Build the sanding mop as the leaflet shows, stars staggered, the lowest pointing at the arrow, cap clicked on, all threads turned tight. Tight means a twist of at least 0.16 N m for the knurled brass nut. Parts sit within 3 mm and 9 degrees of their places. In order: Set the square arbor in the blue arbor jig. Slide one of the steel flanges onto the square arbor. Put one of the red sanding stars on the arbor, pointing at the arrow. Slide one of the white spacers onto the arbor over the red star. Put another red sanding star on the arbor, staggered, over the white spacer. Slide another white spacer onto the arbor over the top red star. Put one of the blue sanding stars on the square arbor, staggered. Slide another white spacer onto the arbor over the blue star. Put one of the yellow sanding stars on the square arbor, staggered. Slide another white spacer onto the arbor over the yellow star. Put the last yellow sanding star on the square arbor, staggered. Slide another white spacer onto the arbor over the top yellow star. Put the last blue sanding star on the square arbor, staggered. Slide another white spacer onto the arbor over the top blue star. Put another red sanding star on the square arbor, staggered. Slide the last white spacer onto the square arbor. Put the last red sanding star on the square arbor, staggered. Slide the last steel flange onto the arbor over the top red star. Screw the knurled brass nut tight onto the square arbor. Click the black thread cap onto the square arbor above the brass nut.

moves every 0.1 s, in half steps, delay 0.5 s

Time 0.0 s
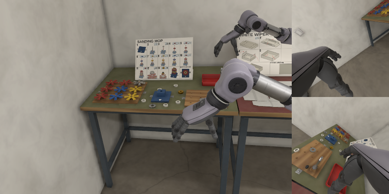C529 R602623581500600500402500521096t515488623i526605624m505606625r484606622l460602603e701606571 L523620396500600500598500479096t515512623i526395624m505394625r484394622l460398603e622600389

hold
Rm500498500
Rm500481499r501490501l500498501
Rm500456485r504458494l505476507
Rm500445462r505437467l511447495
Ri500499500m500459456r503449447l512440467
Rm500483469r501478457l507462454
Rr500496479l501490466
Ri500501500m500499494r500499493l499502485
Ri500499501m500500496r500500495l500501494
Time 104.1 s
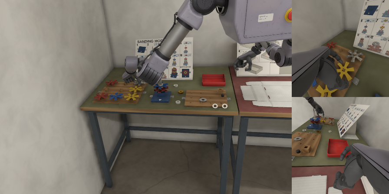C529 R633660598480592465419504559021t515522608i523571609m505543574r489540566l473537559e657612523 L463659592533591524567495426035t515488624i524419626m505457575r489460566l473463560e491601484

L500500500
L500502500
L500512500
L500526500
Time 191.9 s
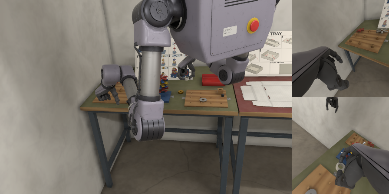C529 R538646560508598480400509501010t514528608i522562610m505544563r488542556l472539551e580615498 L441639499517597517576498435037t515489624i524418626m505456574r489460566l473462560e487615404

R436484523491508504500
R462506513495504503500
R480522507498502501500
R493520502
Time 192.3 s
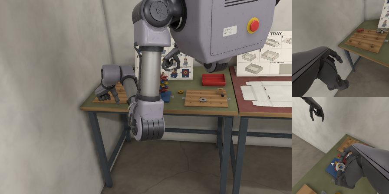C529 R517636570503594467400506507010t514528608i522562610m505544563r488542556l472539551e566605513 L441639499517597517576498435037t515489624i524418626m505456574r489460566l473462560e487615404

hold
hold
hold
R500508498
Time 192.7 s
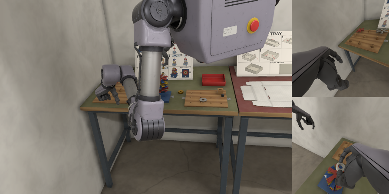C529 R503632575500591459401505511010t514528608i522562610m505544563r488542556l472539551e558596521 L441639499517597517576498435037t515489624i524418626m505456574r489460566l473462560e487614404

R500516498
R500524498
R502528500
R502536500
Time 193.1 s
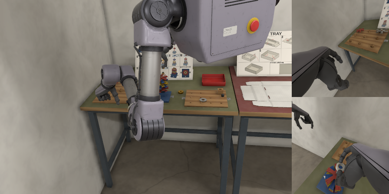C529 R502635576499591459401505512010t514528608i522562610m505544563r488542556l472539551e558596522 L441639499517597517576498435037t515489624i524418626m505456574r489460566l473462560e487614404

R500540500
R500534500
R500524500t504512495i499487493m500501499r500501499l500501499
R500520500
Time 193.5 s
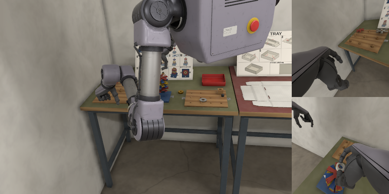C529 R502638575499591459401505512010t514528608i522562610m505544563r488542556l472539551e559596521 L441639499517597517576498435037t515489624i524418626m505456574r489460566l473462560e487614404

R500520500
R500512500
hold
hold
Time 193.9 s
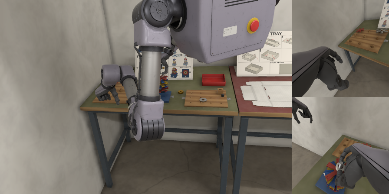C529 R502645575499591459401505512010t515528608i522562610m505544563r488542556l472539551e559597522 L441639499517597517576498435037t515489624i524418626m505456574r489460566l473462560e487614404

Rt501506498i499493497 L482508499500496498500
R500498500t499500500i500499500 L459518500503492497500
R498498500t500499500i500501500 L426530500505486497500
R498498500 L405540499505482495500
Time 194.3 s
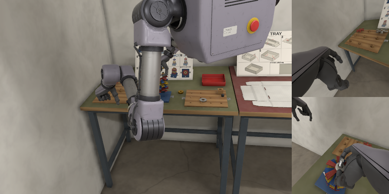C529 R502648575499591459401505512011t516528608i522562609m505545562r488543555l472540550e560597522 L441639499517597517576498435037t515489624i524418626m505456574r489460566l473462560e487614404

R499488504t501499499i500501499 L391548499508478494500
R500478510t500499500 L385550500510476494500
R500472533t500494501i500505500m500500501r500500501 L383552499510476494500
R501472554t500494500i501507500m500499505r500498505l500499504 L384552502510476494500
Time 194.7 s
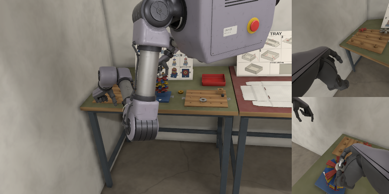C529 R502648575499591459401504512012t516527609i522563610m505545562r488543555l472540550e560597522 L435642499518597519578498438037t515489624i524418626m505456574r489460566l473462560e482613402

R505468555t500497500m500498507r500497506 L388550503509476496500
R512466534m500498507r500498507l500499504 L399546501509478496500
R529462499m500500506r500499505l500499505 L420538497507482498500
R545460468m500500505r500500504 L443526498504488499500
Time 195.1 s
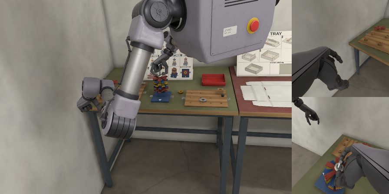C529 R502645577499591459401504512015t516525608i522564609m505545562r488543555l472540550e560596523 L413652499519594527587497450037t515489624i524418626m505456574r489460566l473462560e464607400

R568466441l500499504 L471514499
R584478426 L492506500
R588494421
R583502424
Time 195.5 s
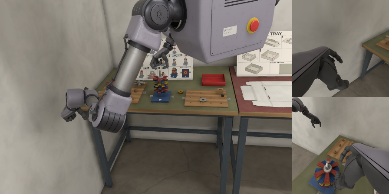C529 R504639586499591459401505512021t516521609i523571609m505543570r489540563l473539555e560589531 L391661500518592535593495464037t515489624i524418626m505456574r489460566l473462560e456605408

R567506440
R543506459
R524504479
hold
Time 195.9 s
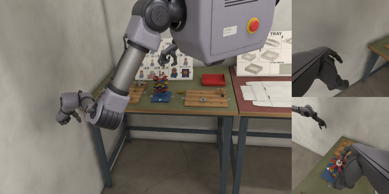C529 R518632574499592460401504512021t516521609i523571609m505543574r489540566l473538559e567602521 L385664500517591537594495467037t515489624i524418626m505456574r489460566l473462560e453605412

hold
hold
B503498498
B510494494
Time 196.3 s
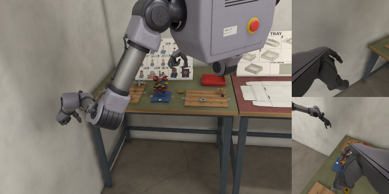C529 R530633563499592460401504512021t516521609i523571609m505543574r489540566l473538559e578611509 L386664500517591537594496467037t515489624i524418626m505456574r489460566l473462560e454605412

B521488488
B532481481
B541475475
B548471471
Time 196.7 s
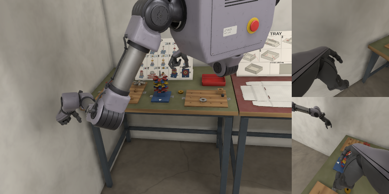C529 R530633563499591459401505512021t516521609i523571609m505543574r489540566l473538559e579611509 L386664500517591537594496467037t515489624i524418626m505456574r489460566l473462560e454605412

B554467467
L500500502 B558464465
B559464464
B556466466
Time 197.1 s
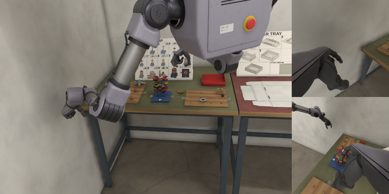C529 R536633574498591459401504516021t516521609i523571609m505543574r489540566l473538559e581611517 L389664517519591537593496464037t515489624i524418626m505456574r489460566l473462560e454605424

B552468469
B546472473
B537477477
B529483482
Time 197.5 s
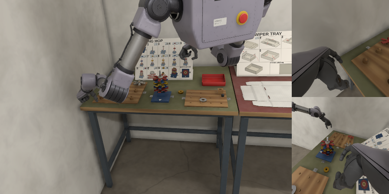C529 R552633602494591460403504525021t516521609i523571609m505543574r489540566l473538559e591611538 L400664559522591535589496455037t515489624i524418626m505456574r489460566l473462560e455605458

B518489489
hold
hold
hold
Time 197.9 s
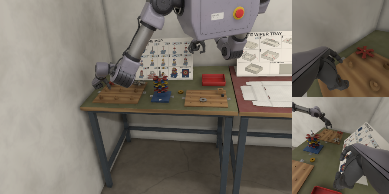C529 R568633625490591460406504533021t516521609i523571609m505543574r489540566l473538559e603611560 L414664596525591533585496447037t515489624i524418626m505456574r489460566l473462560e460605492

hold
hold
hold
hold
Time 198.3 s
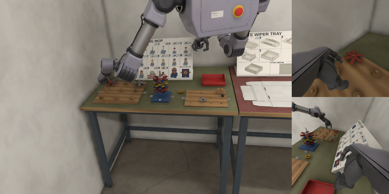C529 R574633632489591461407505536021t516521609i523571609m505543574r489540566l473538559e608611568 L419664607526591532583496445037t515489624i524418626m505456574r489460566l473462560e463605505

L498498518
L496496540
L492490574500502500500
L490488594
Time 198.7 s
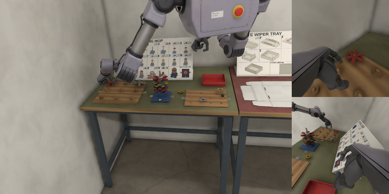C529 R574633632489591461407505536021t516521609i523571609m505543574r489540566l473538559e607611568 L418664606526591532584496445037t515489624i524418626m505456574r489460566l473462560e463605505

L490486598
L492492582
L494506554
L496518530
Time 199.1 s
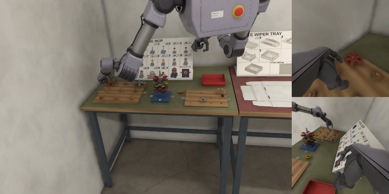C529 R574633632489591461407505536021t516521609i523571609m505543574r489540566l473538559e607611568 L418663612526591532583496445037t515489624i524418626m505456574r489460566l473462560e463606509

hold
L500506502
hold
hold
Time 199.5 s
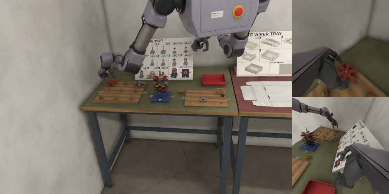C529 R574633632489591461407505536021t516521609i523571609m505543574r489540566l473538559e607611568 L416661630526591532583495444037t515489624i524418626m505456574r489460566l473462560e467606530

hold
hold
L500514500
L500528500
L500540502
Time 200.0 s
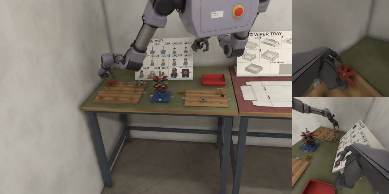C529 R574633632489591461407505536021t516521609i523571609m505543574r489540566l473538559e607611568 L415664632526591532583496444037t515489624i524418626m505456574r489460566l473462560e468605536

L500542500
L500534500
L500524500
L500510500
hold
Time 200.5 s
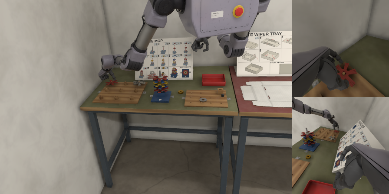C529 R574633632489591461407505536021t516521609i523571609m505543574r489540566l473538559e608611568 L415667632526591532583496444037t515489624i524418626m505456574r489460566l473462560e469605537

hold
hold
Li500502500
Lt500496500i500505500
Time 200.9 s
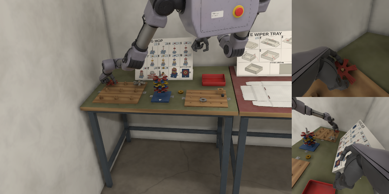C529 R574633632489591461407505536021t516521609i523571609m505543574r489540566l473538559e608611568 L415674632526591532583496444037t515489624i524418626m505456574r489460566l473462560e470604541

hold
Lt500496500i500505500
Lt500497500i500505500
Lt500497500i500505500
Lt500496500i500505500
Lt500496500i500505500
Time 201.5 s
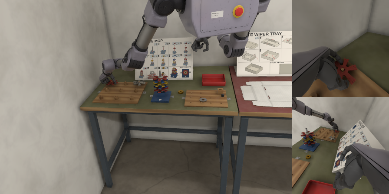C529 R574633632489591461407505536021t516521609i523571609m505543574r489540566l473538559e608611568 L415674632526591532583496444035t515488624i523420626m505456574r489460566l473462560e470604541

Lt500496500i500501500
Lt500496500
Lt500495500
Lt500497500i499506499
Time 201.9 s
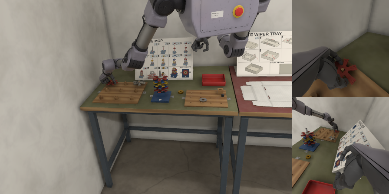C529 R574633632489591461407505536021t516521609i523571609m505543574r489540566l473538559e608611568 L415674632526591532583496445027t515484624i523426626m505456574r489460566l473462560e470604541

Lt501492498i499512497m500500498r500500498l500500498
Lt501487497i498518495m500500497r500500497
L500498500t502485497m500500497l500500497
L502484500i499515496m500500497r500500497
L506468496500502500500t502486497m500500497r500500497l500500498
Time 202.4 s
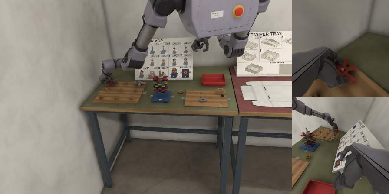C529 R574633632489591461407505536021t516521609i523571609m505543574r489540566l473538559e608611568 L415674632526591532583496445023t515480625i523427626m505456574r489460566l473462560e470604541

L526454490500504500500i499515496m500500497l500500498
L552448480500506500500t502485497m500500497r500500497l500500498
L580440470500508498500
L600432464500512498500i499515496m500500497r500499497l500499498
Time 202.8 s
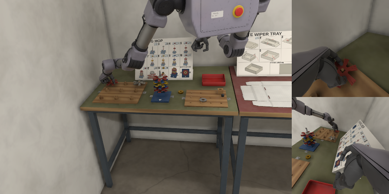C529 R574633632489591461407505536021t516521609i523571609m505543574r489540566l473538559e608611568 L415674632526591532583496445018t514477624i522432625m505456572r489460563l473462557e470604541

L610426460500512498500
L610426460500512498500m500500497r500499498l500499498
L610426460500514498500
L610426460500514498500
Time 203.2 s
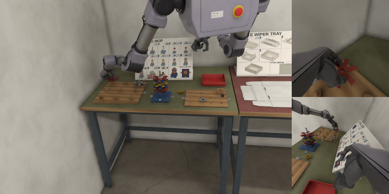C529 R574633632489591461407505536021t516521609i523571609m505543574r489540566l473538559e608611568 L420665630526591531582496443017t514477624i522433625m505456568r489460560l473462555e470607532

L612426460500514498500t504485497m500499499r500498499l500499499
L614426460500514498500
L610428462500514498500
L602432464498512498500
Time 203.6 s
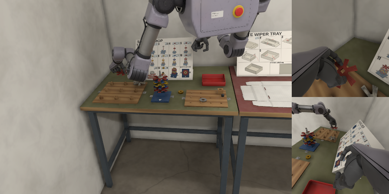C529 R574633632489591460407505536021t516521609i523571609m505543574r489540566l473538559e608611568 L441650622528591529578496437017t514477624i522433625m505456565r488459557l473461553e475612515

L580446472498510498500
L554464484500508498500
L528482492
hold
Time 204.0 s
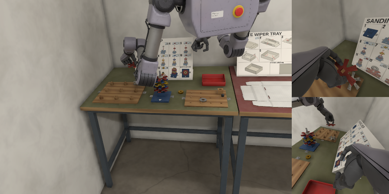C529 R574633632489591460407505536021t516521609i523571609m505543574r489540566l473538559e608611568 L464635614531591527572497430018t514477624i522433625m505455563r488457556l472460551e487616508

L502498500
hold
B499499501
B495493508
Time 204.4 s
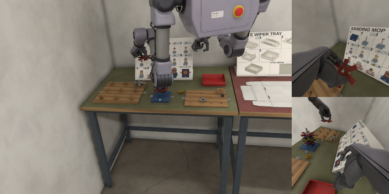C529 R574633632489591461407505536021t516521609i523571609m505543574r489540566l473538559e608611568 L481624608533591525567496426018t515477624i522433625m505455563r488457555l472460551e505619510

B488481520
B480468534
B474457546
B470449553
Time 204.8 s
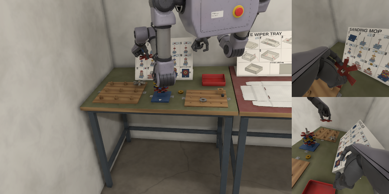C529 R574633632489591461407505536021t516521609i523571609m505543574r489540566l473538559e608611568 L482623607533591525567496426018t515477624i522433625m505455563r488457555l472460551e507619510

B470447555
B472452550
B477461542
B483472531
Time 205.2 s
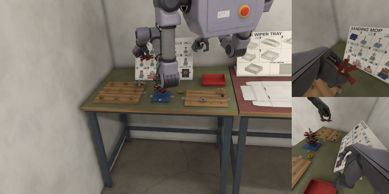C529 R575633629491591460405505531021t516521609i523571609m505543574r489540566l473538559e612611567 L484623600532591526570496429018t515477624i522433625m505455563r488457555l472460551e514619504

B491485517
hold
hold
hold
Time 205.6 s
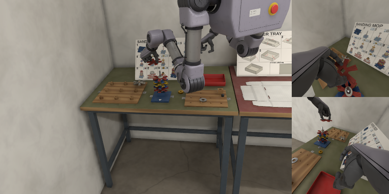C529 R581634621498591459401505516021t516521609i523571609m505543574r489540566l473538559e626611566 L496623579528591531580495440018t515477624i522433625m505455563r488457555l472460551e539619489

L502500501498500499500
hold
L500500500
hold
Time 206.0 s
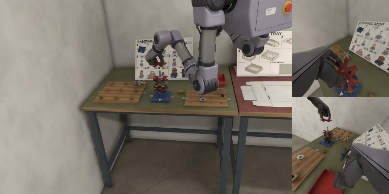C529 R583633619500591459401505510021t516521609i523571609m505543574r489540566l473538559e632611566 L501623571526591532584496445018t515477624i522433625m505455563r488457555l472460551e549619485

hold
hold
hold
L505516505
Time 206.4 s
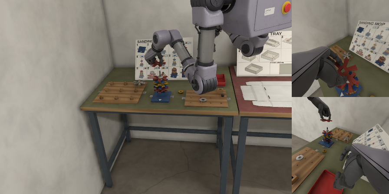C529 R582633619500591459401505511021t516521609i523571609m505543574r489540566l473538559e631611566 L500623572526591532583495445018t515477624i522433625m505455563r488457555l472460551e549619486

L512532511500502500500
L513544512
L506542508
L501528502
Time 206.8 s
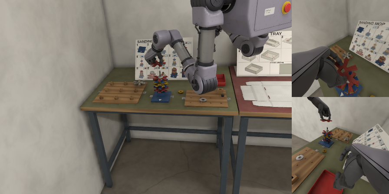C529 R582633619500591459401505511021t516521609i523571609m505543574r489540566l473538559e631611566 L500623572526591532583495445018t515477624i522433625m505455563r488457555l472460551e549619485

hold
hold
hold
L499504504495500503500
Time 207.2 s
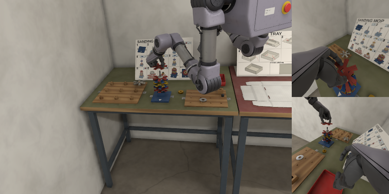C529 R582633619500591459401505511021t516521609i523571609m505543574r489540566l473538559e631611566 L502630574526591531583495444018t515477624i522433625m505455563r488457555l472460551e553619486

L498512506488498505500t502484496
L500518506
L501526502
L501536498
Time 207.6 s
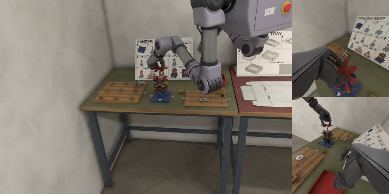C529 R582633619500591459401505511021t516521609i523571609m505543574r489540566l473538559e631611566 L502632574526591531583495444018t515477624i522433625m505455563r488457555l472460551e555619485

L501540498
L500532500
L500522500
L500514500
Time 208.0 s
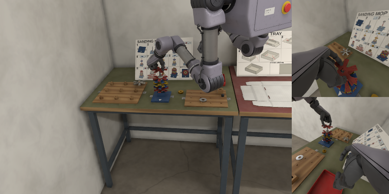C529 R582633619500591459401505511021t516521609i523571609m505543574r489540566l473538559e631611566 L502635575524593527584494445018t514477624i522433625m505455563r488457555l472460551e557619489

L500514500
hold
hold
hold
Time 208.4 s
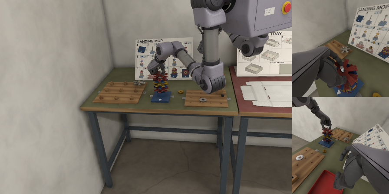C529 R582633619500591459401505511021t516521609i523571609m505543574r489540566l473538559e631611566 L502642575524593527584494445018t514477624i522433625m505455563r488457555l472460551e558619486

R512508495500506500500t499497500i500504500 Lt502492498i500508498
R527518491500514500500t499495500i500505500 L500498500t500499500i500501500
R550534482500526500500 Lt500501500i500499500
R566542478500536500500
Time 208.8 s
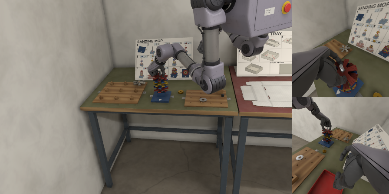C529 R582633619500591459401505511021t516521609i523571609m505543574r489540566l473538559e631611566 L502644575524593527584494445018t514477624i522432625m505455563r488457555l472460551e558619485

R576550472500542500500 Li500499500
R580552469500544500500 L500498500t500501500i500499500
R581554468499544502500 L500498500t500505500i500495500m500500501
R580554469501544502500 L500496500t501510500i501490500m500501505r500502504l500501504
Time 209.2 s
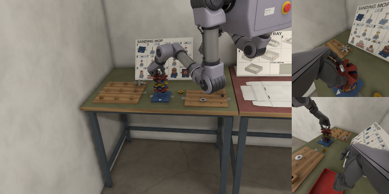C529 R586636618497591459402505517026t515518609i524575610m505543574r489540566l473538559e634613564 L502644575524593527584494445020t514478624i522431626m505455563r488457555l472460551e558619485

R580554469502546501500 L499490498t501514500i501486500m500500506r500503506
R578552469500544500500 L494480492t501510500i501491500m500500506r500502507l500501505
R577552468500544500500 L479474476t500502500i500497500m500500506r500501506l500501504
R571548473502540501500 L465474460i500501500m500501505r500501504l500501504
